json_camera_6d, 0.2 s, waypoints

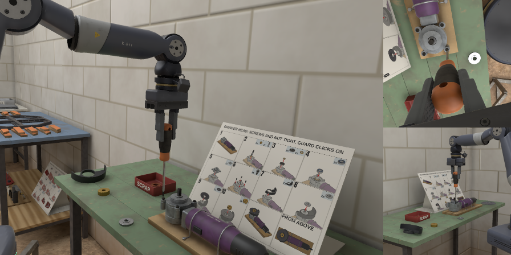R -68 22 767, -5 98 17, -67 9 -74, 31. Camera 411, 6 -98 -17
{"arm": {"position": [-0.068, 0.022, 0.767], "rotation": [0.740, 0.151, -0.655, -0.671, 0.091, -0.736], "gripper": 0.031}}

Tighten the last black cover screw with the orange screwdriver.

{"arm": {"position": [-0.067, 0.022, 0.768], "rotation": [0.966, 0.092, -0.241, -0.253, 0.153, -0.955], "gripper": 0.000}}
